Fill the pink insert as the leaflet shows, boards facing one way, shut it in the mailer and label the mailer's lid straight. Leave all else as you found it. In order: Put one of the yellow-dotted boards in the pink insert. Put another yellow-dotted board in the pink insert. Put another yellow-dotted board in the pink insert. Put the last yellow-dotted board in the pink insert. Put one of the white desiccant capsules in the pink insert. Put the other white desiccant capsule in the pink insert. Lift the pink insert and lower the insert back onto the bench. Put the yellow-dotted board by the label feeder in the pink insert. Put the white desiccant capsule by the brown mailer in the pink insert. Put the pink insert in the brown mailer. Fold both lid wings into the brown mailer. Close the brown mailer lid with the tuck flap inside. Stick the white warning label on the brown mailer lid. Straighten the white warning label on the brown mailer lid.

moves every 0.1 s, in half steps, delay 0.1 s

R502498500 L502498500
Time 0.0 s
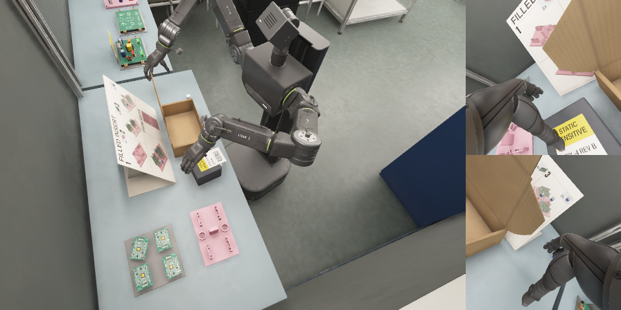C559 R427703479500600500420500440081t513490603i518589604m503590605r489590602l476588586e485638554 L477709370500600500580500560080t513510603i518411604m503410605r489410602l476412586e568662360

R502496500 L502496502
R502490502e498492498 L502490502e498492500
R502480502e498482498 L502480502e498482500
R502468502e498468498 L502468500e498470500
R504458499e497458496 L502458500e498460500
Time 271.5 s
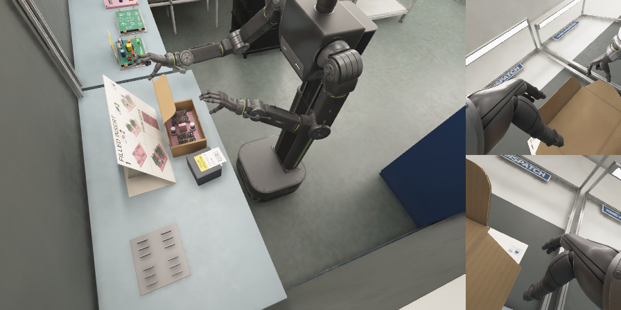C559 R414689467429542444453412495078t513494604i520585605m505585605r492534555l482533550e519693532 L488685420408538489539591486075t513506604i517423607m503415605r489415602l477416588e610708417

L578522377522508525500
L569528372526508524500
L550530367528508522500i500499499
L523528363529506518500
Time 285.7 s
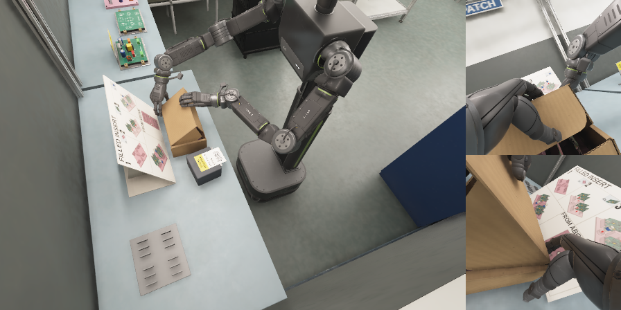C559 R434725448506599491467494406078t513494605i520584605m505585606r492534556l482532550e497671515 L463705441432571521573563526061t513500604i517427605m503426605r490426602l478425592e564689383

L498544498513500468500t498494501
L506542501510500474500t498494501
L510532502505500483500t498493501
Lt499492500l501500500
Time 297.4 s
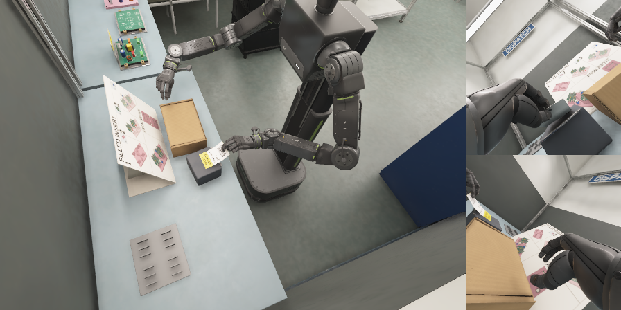C559 R440706448489579440486439422033t513517605i520562605m505562606r492534555l482532550e509685531 L506711388420553473551585517000t513467603i519458605m505457604r492467550l482467546e619688371

L551406539496502503500e527468478
L515432554485504510500r499499499l500499499e497506505
L464462570474506518500e458552539
L417488578471506521500e421578563
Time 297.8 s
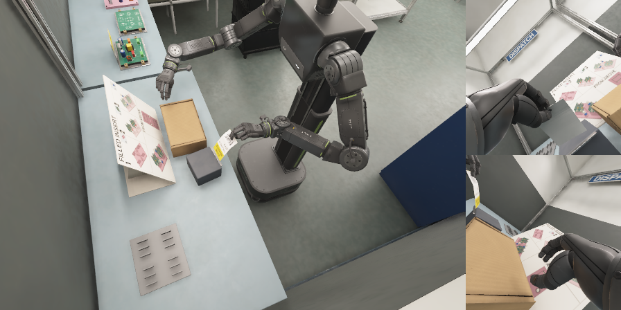C559 R440706448489579440486439422033t513517605i520562605m505562606r492534555l482532550e509685531 L513697393419552472550585515000t513467603i519458605m505457604r492466549l482467544e623683367

L395500579474508518500
L388504576486508512500t500492498r500499499l500499499
L390502576497510507500
L396496573508510501500
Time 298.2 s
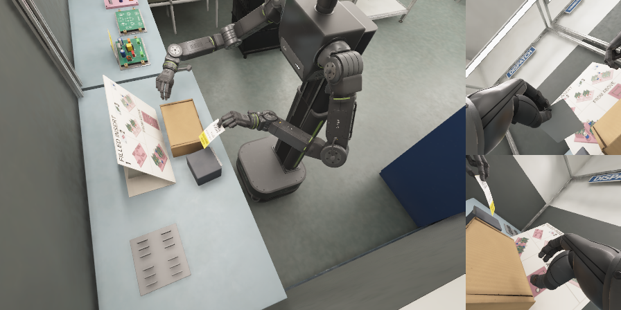C559 R440706448489579440486439422033t513517605i520562605m505562606r492534555l482532550e509685531 L498695405414539468541591501000t513467603i519458605m505457604r491466548l482466544e609695378

L400492570517510495500
L402490570525510492500e400522560
L403488568529510489500e400514560
L403488568533508489500e400506560
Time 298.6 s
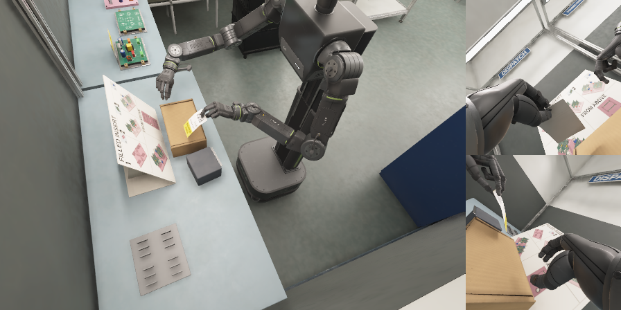C559 R440706448489579440486439422033t513517605i520562605m505562606r492534555l482532550e509685531 L481695417413542475542591506000t512466604i519458605m505457604r492465547l482465543e594702389

L409488565531508489500
L437492548523506490500
L466494528
hold
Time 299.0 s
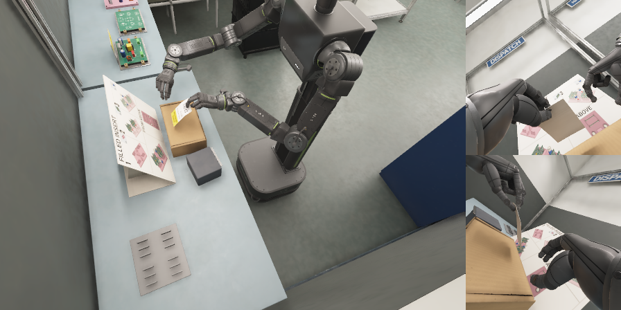C559 R440706448489579440486439422033t513517605i520562605m505562606r492534555l482532550e509685531 L465693428415550487548586519000t512466604i519458605m505457604r492465547l482465543e578702399

hold
hold
hold
hold
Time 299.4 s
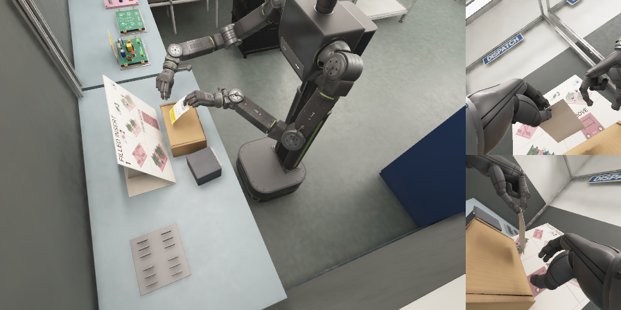C559 R440706448489579440486439422033t513517605i520562605m505562606r492534555l482532550e509685531 L464693429415551488549585520000t512466604i519458605m505457604r492465547l482465543e577702399

hold
L502500498
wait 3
L497514494500496502500
L491528491500492502500
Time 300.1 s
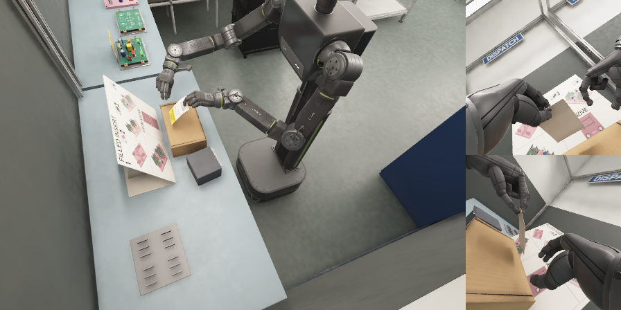C559 R440706448489579440486439422033t513517605i520562605m505562606r492534555l482532550e509685531 L464694428415552488549585520000t512466604i519458605m505457604r492465547l482465543e577702399

L488540490500490502500
L489542492500490500500t500491497m500504499r500499500
L495542495
R503498495 L504538499
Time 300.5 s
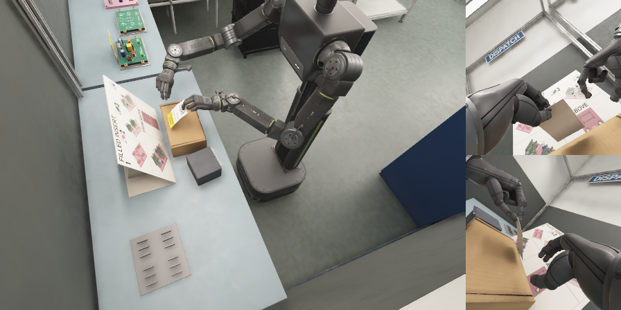C559 R440706448489579440486439422033t513517605i520562605m505562606r492534555l482532550e509685531 L462700427415551484547585522000t512466604i519458605m505457605r492465547l482465543e577703403

R508502470 L514534502
R513506439 L521530505
R517508416 L521530505
R520510408 L521530505
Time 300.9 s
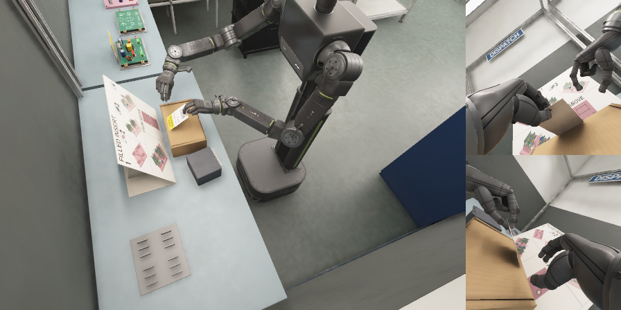C559 R440707445489579440486439422033t513517605i520562605m505562606r492534555l482532550e509685528 L463705427416551483547585523000t512466604i519458605m505457605r492464547l482465543e578703403

R521512412 L519532505
R524516417 L519532505
R525516425 L517532503
R526518431 L515530504
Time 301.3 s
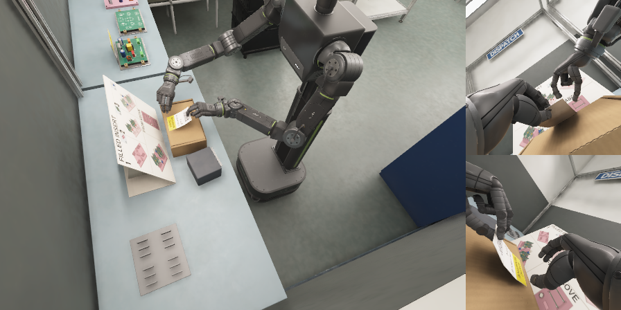C559 R443709430489579440486439422033t513517605i520562605m505562606r492534555l482532550e508686519 L466710428416551483547585523000t512466604i519458605m505457605r492464547l482465543e580704404

R522522444 L510522502
R518526459
R510528474 L504504501
R508526487
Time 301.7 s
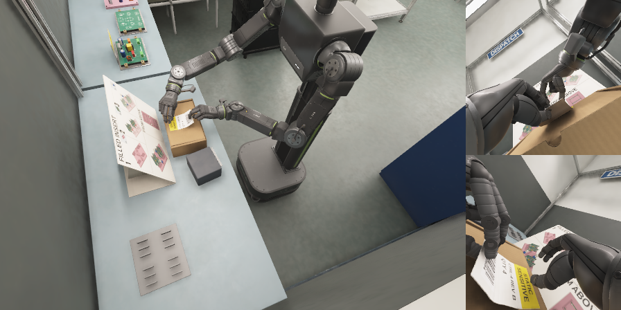C559 R446713420489579440486439422033t513517605i520562605m505562606r492534555l482532550e510686511 L468714428416551483547585523000t512466604i519458605m505457605r492464547l482465543e582705404

R505518495
hold
Rt500497500
Rt500495501
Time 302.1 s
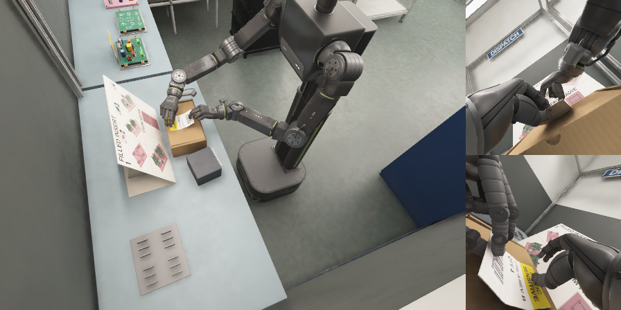C559 R447716419489579440486439422029t513520604i520562605m505562606r492534555l482532550e510687509 L468715429416551483547585523000t512466604i519458605m505457605r492464547l482465543e582705404

Rt500494501
Rt500493501
Rt500492501 Lt500496499i500503500m500502499
Rt500491501 Lt499500500i500501500m500501500
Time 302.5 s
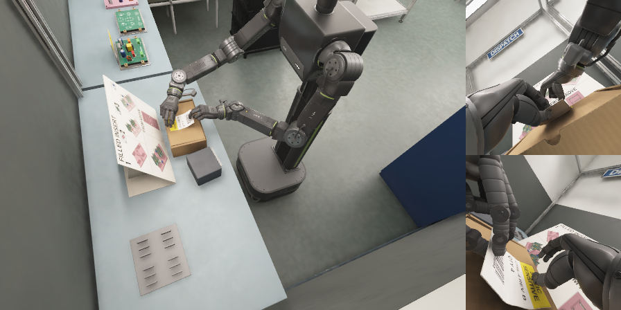C559 R447716419489579440486439422029t513521604i520562605m505562606r492534555l482532550e510687509 L468715429416551483547585523000t512466604i519458605m505457605r492464547l482465543e582705404

Lt500501500i500499500m500499500
Rt499490501 Lt500502500i500498499m500498500
Rt499489501 Li501494501m500497500
Lt500502499i500497499m500496500
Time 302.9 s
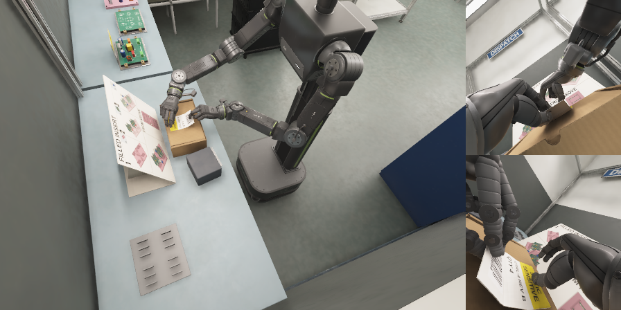C559 R447716419489579440486439422029t513520604i520562605m505562606r492534555l482532550e510687509 L468715429416551483547585523000t512469604i519459605m505456605r492464547l482465543e582705404

Rt499488501 Lt500508499i501486499m500490500r500500501l500501503
Lt501510500i500490500r500502505
Rt500487501 Lt501510500i501490500r500501504l500502505
Lt501507500
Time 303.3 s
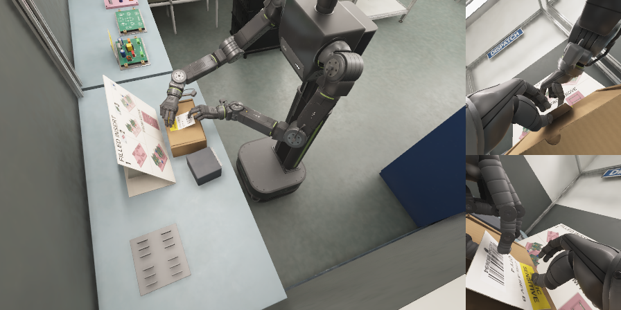C559 R447716418489579440486439422030t513519604i520562605m505562606r492534555l482532550e510687509 L468715428416551483547585523014t512475604i520449605m506448605r492465549l482466545e582705404

Rt499486501 L511496504i500498500r500500502l500500502
L526494510t501502500l501500501
Rt499486501 L543494518r500500502l501500501
Rt498486500 L561496525t501500500r500500502e540508496
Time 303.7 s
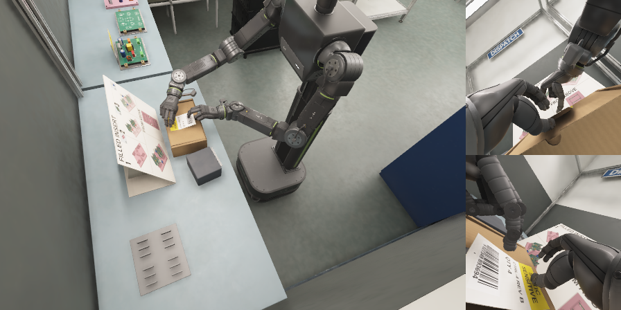C559 R447715418489579440486439422031t514518604i520562605m505562606r492534555l482532550e510687509 L469715429416551483547585523023t512481604i520445605m506445605r492466552l482467548e582705404

Rt496486500 L572506531t501499500l500500501
R502508500t493486500 L577520537r500500502l500500501
Rt492487500 L564544533t501498500l500500501
Rt492487500 L536574521t501498501r500501501
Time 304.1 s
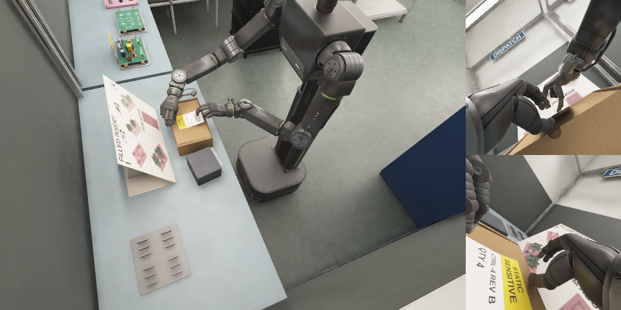C559 R447715418489579440485439422033t517517604i520562605m505562606r492534555l482532550e510687509 L479715433416551483547585523022t513480604i520445605m506445605r492466554l482467549e590706404

R507508503t492487500 L505586505t500498501
R520510509t492487500 L485576496
R535510515t492487500e520524539 L479552493t499498500
R546510519498500500500e524528551 L483540493i499508499m499510498
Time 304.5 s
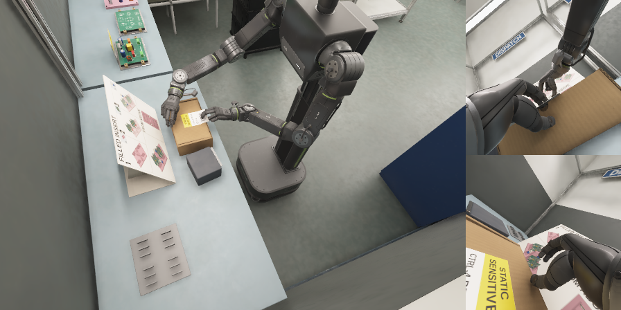C559 R449715418489579440485439422032t511517604i520562605m505562606r492534555l482532550e511687509 L483725435415550483546586523028t513478605i520439606m506436607r492466555l482467550e590707406

R547512519 Li499514498m498517497
R547514517t502488501 Lt500495499i499509499m499507498
R545514515t504489501 Lt501491498i498511498m499509497r500500498l500500499
R545514515t506489501 Li498511498l500500498
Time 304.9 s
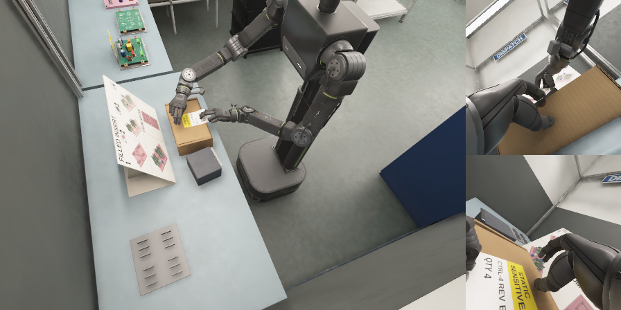C559 R457715422488578439486438423034t504515604i520562605m505562606r492534555l482532550e515691517 L482727435414548482544587522032t513476605i521433606m506431607r492466556l482467550e589707406

R545514515t507489501 Lm499510498r500500498l501500498
R545514515t509489501 Lt500494498r500500498l501500498
R526514508t510488501 L493522495l501500498
R491514495t511488501 L510512502r500500498
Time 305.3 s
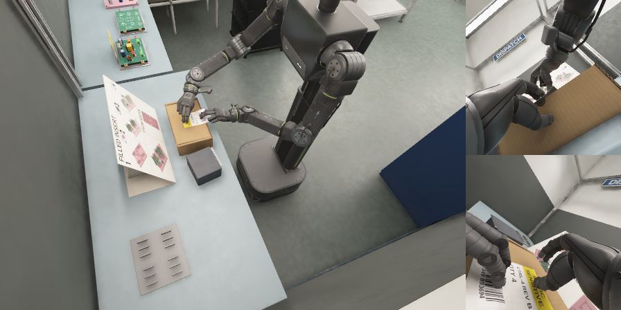C559 R465715425487578439486438423033t506517604i520562605m505562606r492534555l482532550e519694524 L482727436415549482545587522030t513473604i521431606m506430606r491464555l482467548e589707406

R457512482t510488501 L533496501
R439512475t508488501 L558476495r500500498l500499499
R435510470t501488500 L580456479r500500498
R435508470t496487501 L591438462r500500498
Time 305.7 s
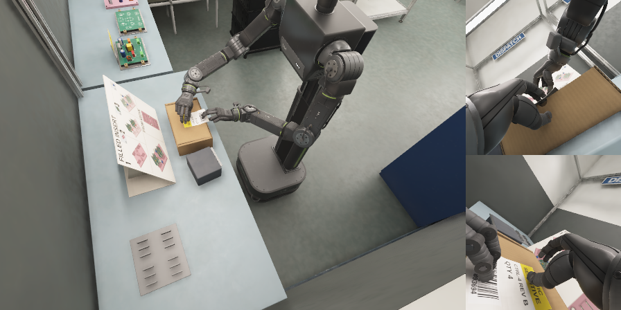C559 R461716424489578439485438423032t522518604i520562605m505562606r492534555l482532550e517693522 L486726436415550483546586522024t513468602i521433606m506431606r491464553l482467546e594707405

R433508472t493485501 L594428451
R431508474t491485501 L595422447t500499500r500500498l500500499e588468428
R442508481t490485501 L578434455t500508502i500500501m500500501r500502504l500501504
R464508487t489485501 L548456470i500502501m500503501
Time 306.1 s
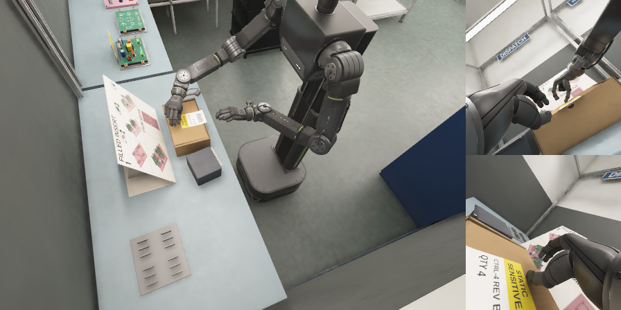C559 R450716419490578439485438423032t523518604i520562605m505562606r492534555l482532550e511688511 L501716429416552483548585523013t513468602i519444605m505440604r491464551l482466546e608705396

R483498495t488485500
R494480499t490485500 Lm500505500
R496460515501500504500t489486500 Lt500498500i500502500m500501500
R496444537497496507500t490489499 Lt500501500i501500500m500502500
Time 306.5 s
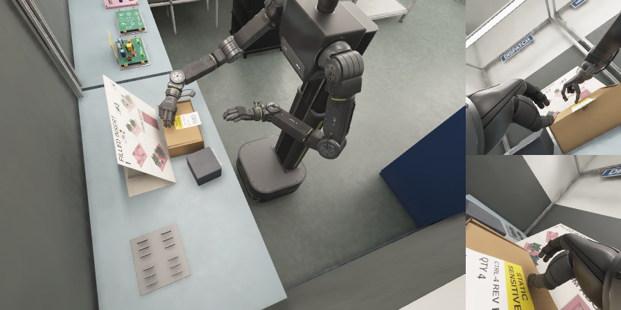C559 R446715417489579439485438423036t516514605i520562605m505562606r492534555l482532550e509685507 L507710425416551483547585523018t513475604i519445606m505443605r491466555l482467550e614702391

R498436565496490511500t497502500 L505498503
R498438591494486513500t503511500 Li500499500
R497442608494488513500t505512500e497496583 Lm500501500
R496450616t504509500e500494591
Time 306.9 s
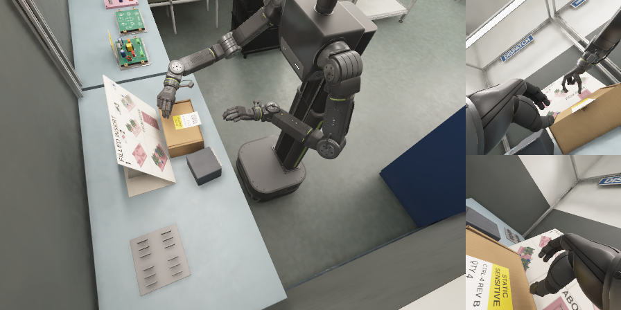C559 R444706425488577438491436423042t508507605i520562605m505562606r492534555l482532550e508685516 L507710426416551483547585523018t513476604i520446606m505445605r491466556l482467550e614702391

R494452618498498502500
R496456618501502494500t501502500
R496454620502508490500 L502500500
R498456620504512487500
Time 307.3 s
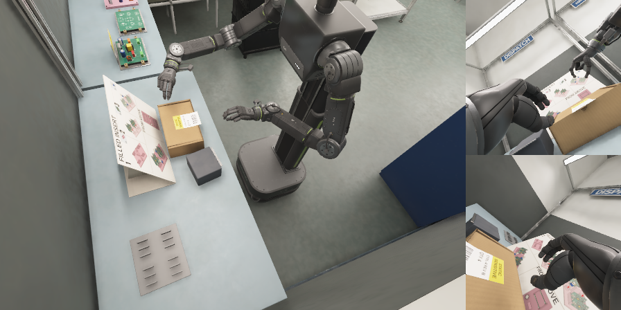C559 R443698444487576436494435424033t512516605i520562605m505562606r492534555l482532550e509684531 L507710426416551483547585523018t513476604i520445606m505445605r491466556l482467550e614701391

R499462599504510487500
R502476562
hold
R501496508
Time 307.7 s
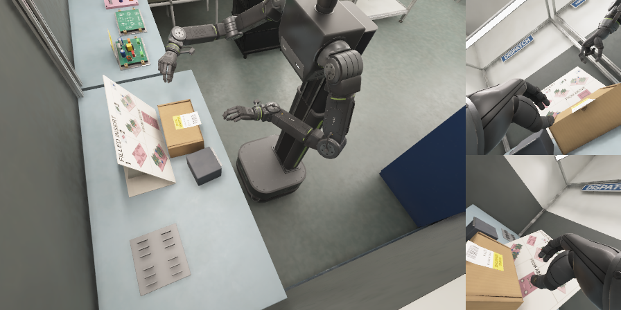C559 R443692461488578439486438423033t512517604i520562605m505562606r492534555l482532550e511682544 L507710426416551483547585523018t513476604i520445606m505445605r491466556l482467550e614701390

hold
hold
R523522480t500503500i500497500m500496500 L476514518494496503500t500503500i500497500m500497500
R542546457502502500500t500508500i500491500m500494500 L449528536489494506500
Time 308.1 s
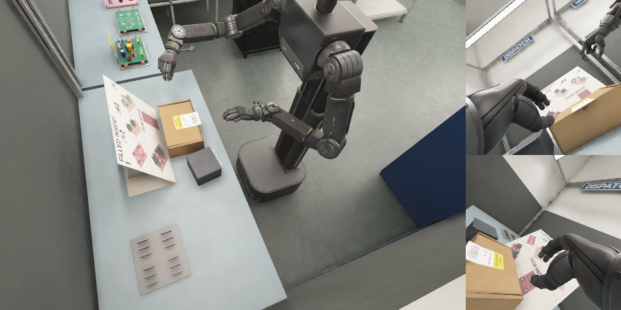C559 R443691462489578439486438423033t512517604i520562605m505562606r492534555l482532550e511682545 L507710426416551483547585523018t513476604i520445606m505445605r491466556l482467550e614701391

R559566438t500510500i500495500m500494500 L427540552485492506500
R561570434t500505500i500494500m500494500 L420540555483492507500
R555568439t500504500i500496500m500495500e525532480 L420538547484492504500
R546566446t500502499i500497499m500497499 L424532534486494504500
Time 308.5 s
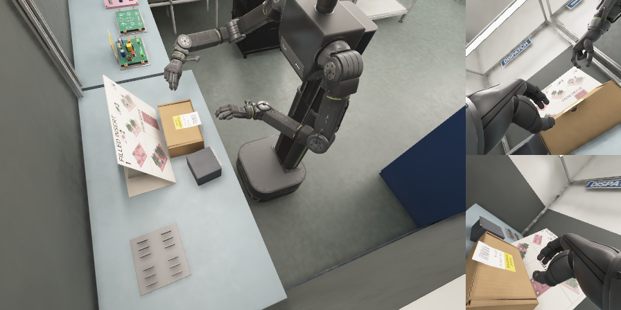C559 R450700454488579440485439423018t512525605i520556606m505556606r492534555l482532550e515686543 L497716432415547476543588518024t513479604i520442606m505442605r491466556l482467550e604706400

R534562458t501508498i500495499m500495498r500500499l501501499 L429524515
R523554468t500501500i500499500m500498500r499500500l501500500 L439514499496498501500
R513538480t501506499i500496500m500496499r500500499l500500499 L458506492
Rt501510496i499494498m500494497r500500498l500500498
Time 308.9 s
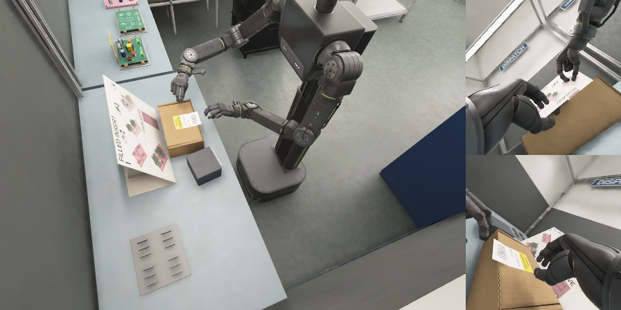C559 R456711446488579440485438423008t513530603i520551605m505550605r492534555l482533550e518691539 L485720436415543471541590514024t513479604i520442606m505442605r491466556l482467550e592707408

Rt500498501i500501500m500501500r500500501l500500501 L495500497
Rl500500501
hold
Rm500502501
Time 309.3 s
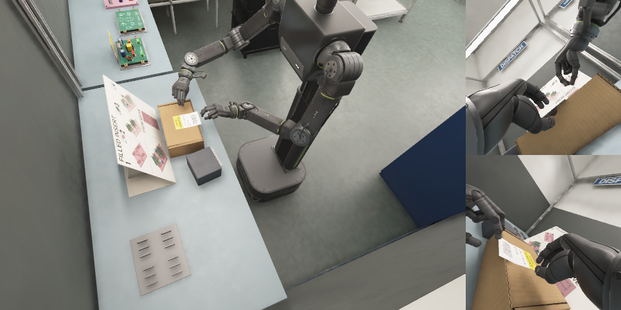C559 R456713445489579440485439423006t513531604i519550605m505549604r492534555l482533550e519692538 L482721435415544470541590514024t513479604i520442606m505442605r491466556l482467550e590707408

hold
hold
R502498498
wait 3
R502506500 L491500495
R502512500500500502500 L478500491
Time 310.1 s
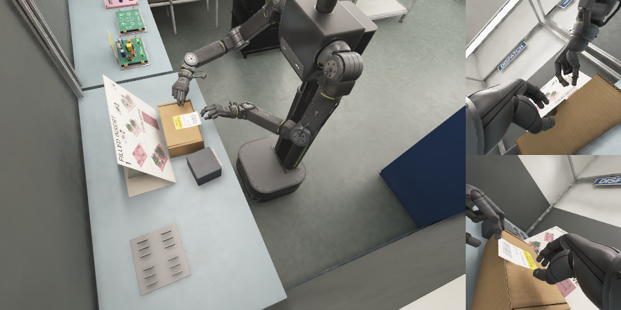C559 R456713445489579440485439423011t513527605i520552605m505551605r492534555l482533550e519692537 L482721435415544470541590514024t513479604i520442606m505442605r491466556l482467550e590707408

R502518500 L470498489
R502518500 L470498489
R502516500 L476498490
R504514499 L480498491
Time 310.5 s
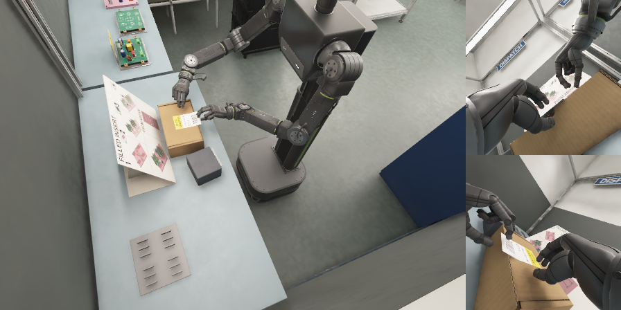C559 R456716445488579440485438423011t513527605i520552605m505551605r492534555l482533550e519693536 L477721433415544470541590514024t513479604i520442606m505442605r491466556l482467550e587707408

hold
hold
hold
Rt500499500 L500498500
hold
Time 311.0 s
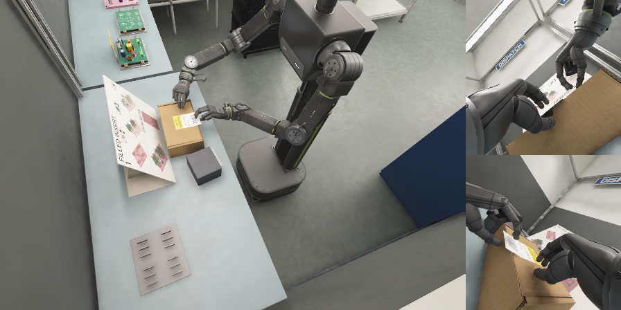C559 R456718445488579440485439423011t513528604i520552605m505551605r492534555l482533550e520693536 L475721433415544470541590514024t513479604i520442606m505442605r491466556l482467550e584706408

Rt500498500
Lt500496500i500506500m500505500
hold
Rt500497500 Lt500496500i500506500m500505500
Lt500496500i500506500m500505500
Li500506500m500505500
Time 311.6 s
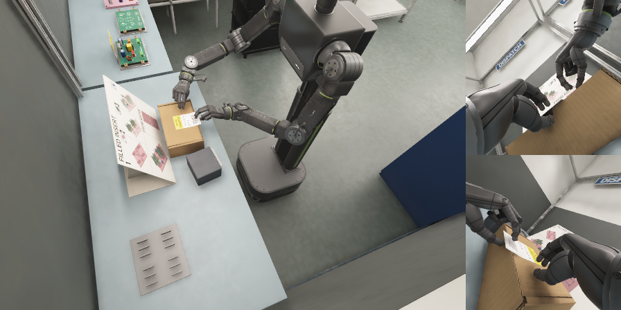C559 R456718445488579440485439423011t513528604i520552605m505551605r492534555l482533550e520693536 L475721433415544470541590514015t513475604i520448606m505447605r491466556l482467550e584706408

Rt500497501 Lt500497500i500506499m500505500
Lt500496500i500507499m500505500
Lm500505500
Lt500496500m500505500
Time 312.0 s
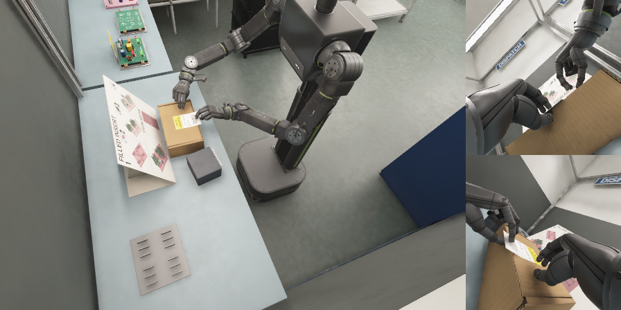C559 R456718445488579440485438423011t513527604i520552605m505551605r492534555l482533550e520693536 L475721433415544470541590514005t513472604i520455605m505453605r491466556l482467550e584706408

Rt500497501 Lt500496500i500499500m500504500
L502496498502500498500t500496500i500499500
L498488498503500495500t500495500m500501499
L495482497505500491500t500497499i499502499m500503498
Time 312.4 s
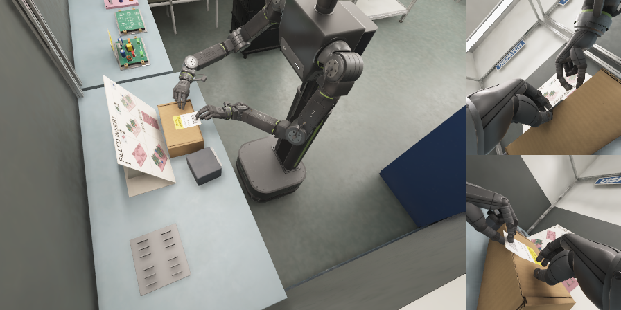C559 R456718445488579440485438423011t513528604i520552605m505551605r492534555l482533550e520693536 L475720433415544471542590514000t513469605i520456605m505456606r491466556l482467550e584706408

L491478495504500489500t501491496i499505498m499507496r500500498l500500499
Rt500496501 L489478494504500489500t501485494i498509497m499510495l501500498
L489478494502500490500t502483493i498508497m499510495r500500497
L489480496503500491500l501499498
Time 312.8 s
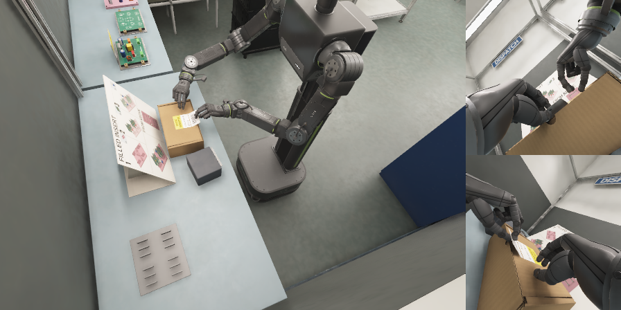C559 R456718445488579440485438423011t513528604i520552605m505551605r492534555l482533550e520693536 L474718432418549472546587516000t513467604i520457605m506457605r491466554l482467549e585706408

L491482495r500500498l501500498
L491482497r500500498l500500498
L493480497r500500498l500500498
L495484497r500500498l500500498
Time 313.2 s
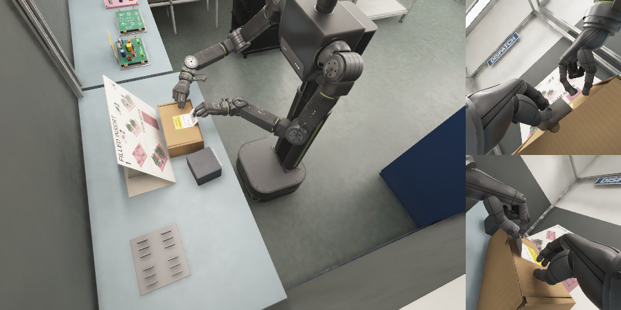C559 R456718445488579440485439423011t513528604i520552605m505551605r492534555l482533550e520693536 L472715431420553472550585517000t513466604i519458605m507458605r492466552l483467546e584706409

hold
Lm497509495r500500498l500499498
Rt500495501
hold
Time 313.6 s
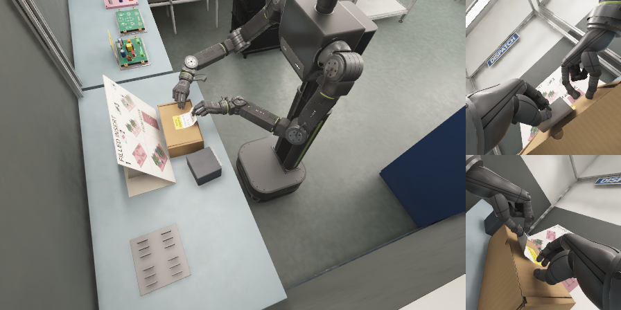C559 R456718445488579440485438423011t513528604i520552605m505551605r492534555l482533550e520693536 L471713431420553472550585517000t513466604i519458605m507458605r492467550l482467544e584706409

Lr500499499l500499499
L502498500
L500492500
L496484499
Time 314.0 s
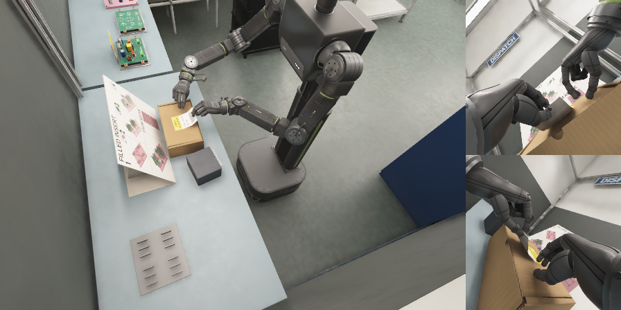C559 R456717445488579440485439423011t513527604i520552605m505551605r492534555l482533550e520693536 L471713431420553472550585517000t512466604i519457605m504458605r492466548l482465543e584706409

L493478497m501508496r500499499
L491476495
L491476495
L491476495
